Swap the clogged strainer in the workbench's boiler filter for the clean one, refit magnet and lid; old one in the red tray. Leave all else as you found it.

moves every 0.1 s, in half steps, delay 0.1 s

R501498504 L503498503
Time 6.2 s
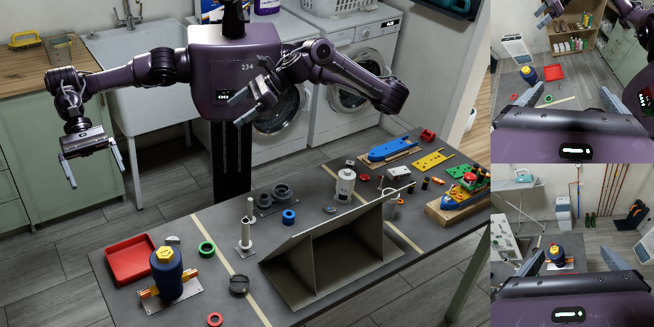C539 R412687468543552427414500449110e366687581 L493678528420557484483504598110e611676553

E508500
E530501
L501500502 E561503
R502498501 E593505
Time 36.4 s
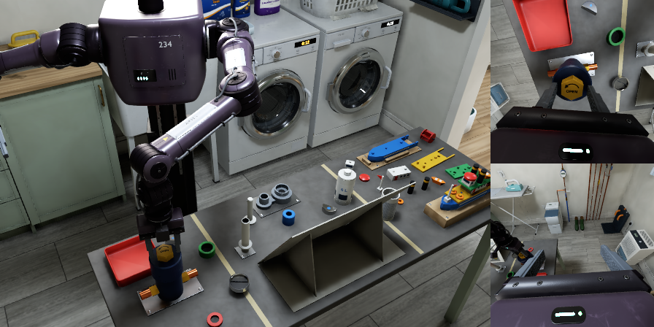C539 R355660448543552427414500449110e309659562 L450736451500600500598500521058e500644501

L501500504500596500500e482464497
L501498504498600501500
L503498503500600500500
L503500503500600500500
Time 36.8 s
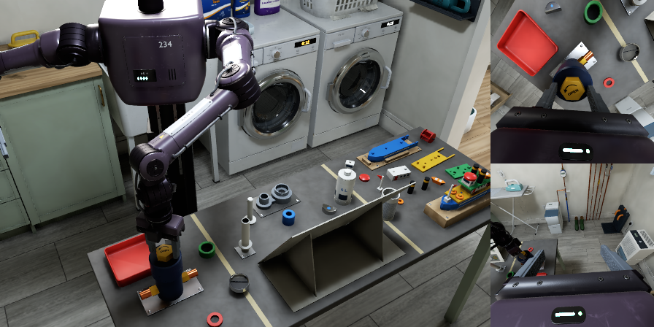C539 R355660448543552427414500449110e309659562 L450736451500600500591500459058e499638501

L503500503500600500500
L503498503500600500500
L501498504500600500500
L501500504498600501500
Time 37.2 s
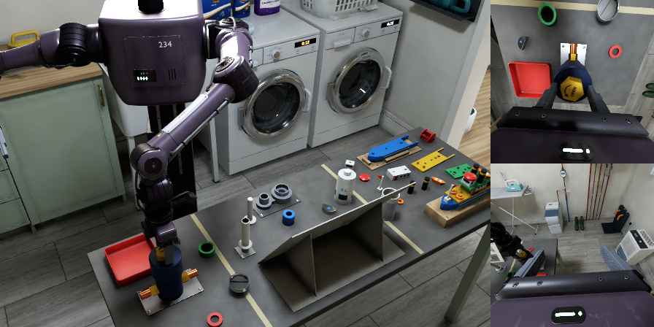C539 R355660448543552427414500449110e309659562 L450736451500600500529500404058e496632501

L503500503498600501500
L503500503500600500500e492502499
L501498502500600500500
L504500502500598500500e494504500
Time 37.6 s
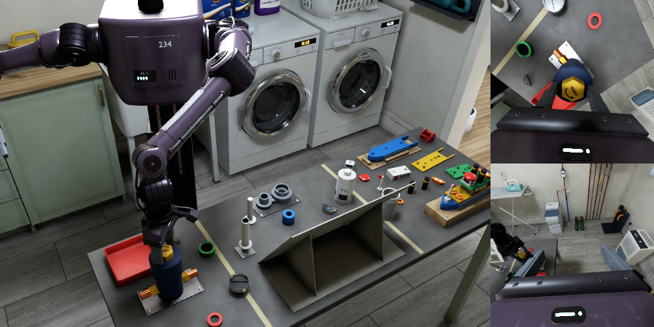C539 R355660448543552427414500449110e309659562 L450736451500600500455500411058e494630501

L503498503498600501500e499510498
L503500503498600501500e499510498
L503500503500600500500e492504499
L501500504500600500500e490498501
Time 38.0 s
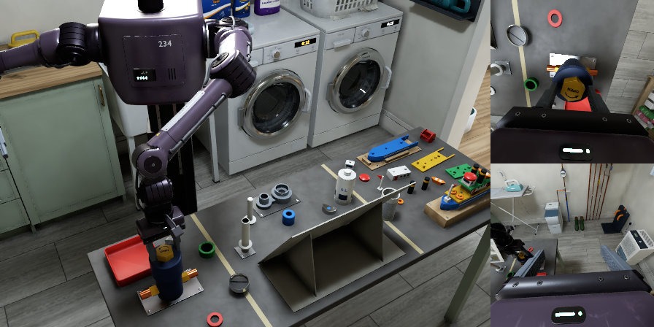C539 R355660448543552427414500449110e309659562 L450737451500600500410500457058e495631501

L500498503498600501500e494502500
L503498503498600501500e494504500
L504498502500600500500e492504499
L503500503499594498500e492504499
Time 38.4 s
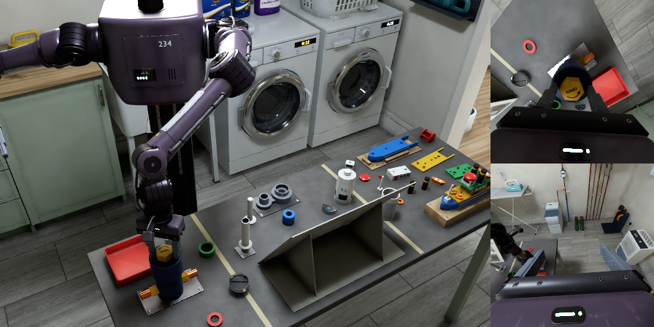C539 R355660448543552427414500449110e309659562 L450737451500600500405500532058e495630501

L500498503498558501500
L501500504500520500500
hold
hold
